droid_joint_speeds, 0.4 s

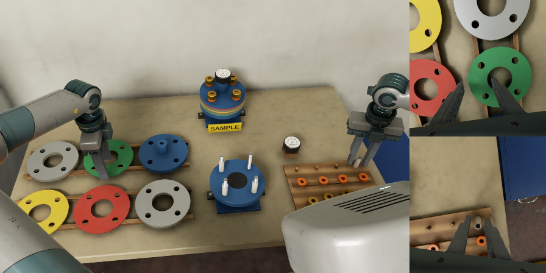R joints 104 61 -111 112 -87 80 -108, 543 -372 886, 0 0 -100, -39 -92 0, 31. L joints 108 48 -119 91 -78 74 -56, 647 360 891, 0 0 -100, 100 -8 0, 62. Torso joints 642. Camera -33 176 1688, 68 -11 -73, -17 -99 -1

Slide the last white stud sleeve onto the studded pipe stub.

[-0.01, 0.01, 0.00, 0.01, -0.02, -0.01, 0.01, 0.93, 0.00, 0.00, 0.00, 0.00, 0.00, 0.00, 0.00, 0.52, 0.000]
